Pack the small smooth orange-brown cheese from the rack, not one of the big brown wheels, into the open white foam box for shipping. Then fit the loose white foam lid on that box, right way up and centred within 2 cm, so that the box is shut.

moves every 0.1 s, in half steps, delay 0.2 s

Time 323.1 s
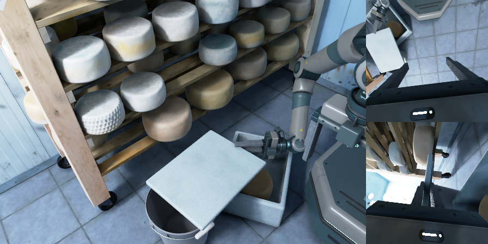C543 R539740465400497498497600497020e624688526 L569633343500600500562500422128e635577290

R594508589498490504500
R594512589499490506500
R594514589499490506500
R594516589499488506500
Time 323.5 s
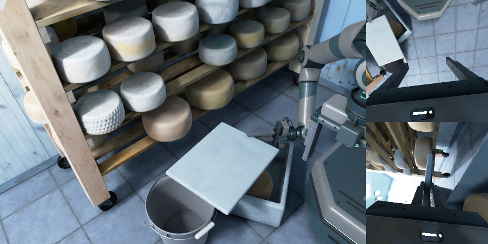C543 R555742480401495491495600495020e630678535 L569633343500600500562500422128e635577290

R591520588501486502500e522472521
R587526589504482499500
R576538588509478495500
R563548582515474493500
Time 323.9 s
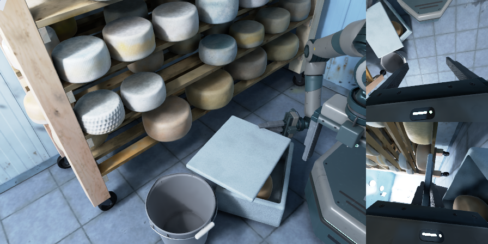C543 R571745496402493483494600495020e636673540 L569633343500600500562500422128e635577290

R542554566518472488500
R523554545520474487500
R509552524516480488500
R502548509509488493500
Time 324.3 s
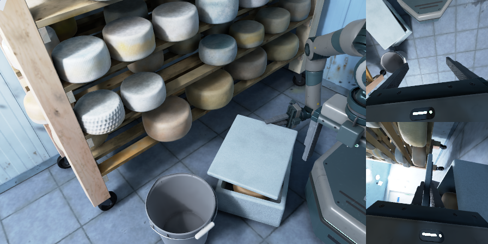C543 R581754509406500467499600503020e637670541 L569633343500600500562500422128e635577290

R500540500505494496500
R498530497
R499518498
hold
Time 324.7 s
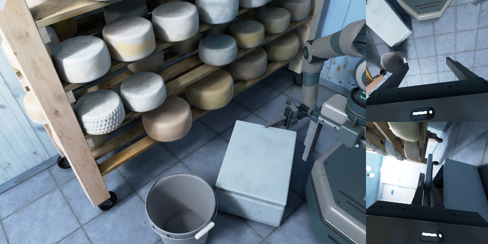C543 R581762511409506459503600510020e635673540 L569633343500600500562500422128e635577290

R502500499
hold
hold
R499496498505500496526
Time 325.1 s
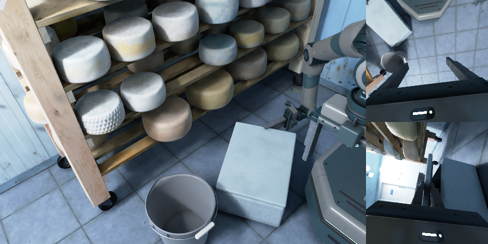C543 R581764511409507459503599510020e635675538 L569633343500600500562500422128e635577290

R500496497511500494500
R499494496518500493500
R501496494521500494500
R499496496522500493500
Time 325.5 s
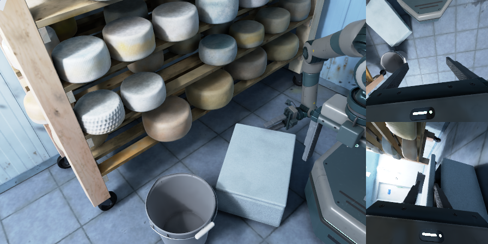C543 R581764511409510460505599513046e635673540 L569633343500600500562500422128e635577290

R501500494521500491500
R499502496521500491500
R499506496522500493500
R498508494522500493500
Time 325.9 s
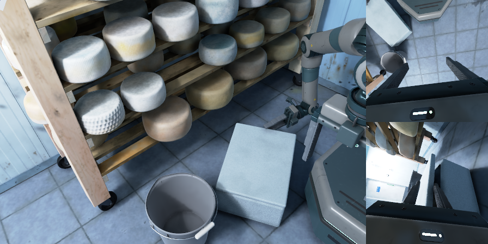C543 R581764510410520462510596526046e632667543 L569633343500600500562500422128e635577290

R499510493524500491500
R498510491524500491500
R499510493522500490500
R499508496521498491500
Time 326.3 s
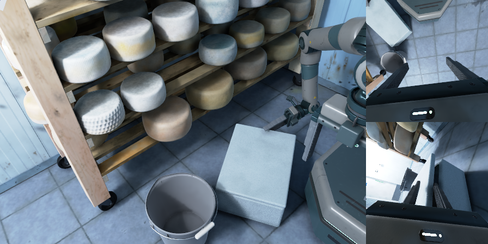C543 R581765509411529466515591539046e630663545 L569633343500600500562500422128e635577290

R501508502518498493500
R505506509513500494500
R507504518509500498500
R508500519506500498500
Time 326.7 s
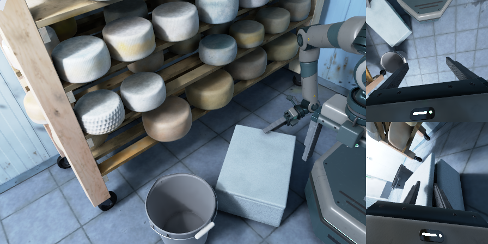C543 R581767508413538469519585550046e628660547 L569633343500600500562500422128e635577290

R508498519506500498500
R508492519507500497500
R507482518509500498500
R508460519510500497500e463458514
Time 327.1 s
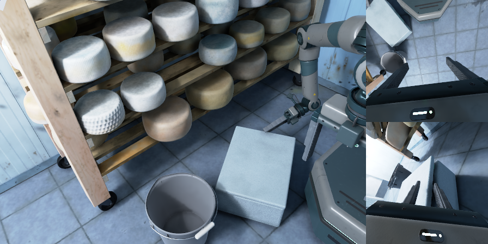C543 R582768512413541471521582553046e628659548 L569633343500600500562500422128e635577290

R511436520512500496500e430442515
R508408519513500494500e391424511
R508392517515500496500e373418502
R507388515515500496500e373422492
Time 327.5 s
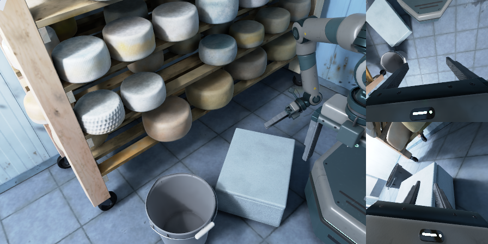C543 R583761515414544474523578559046e622652550 L569633343500600500562500422128e635577290

R506396513512500496500e389436483
R503418510509500498500e414454482
R501442507506500501500e441474483
R501466504
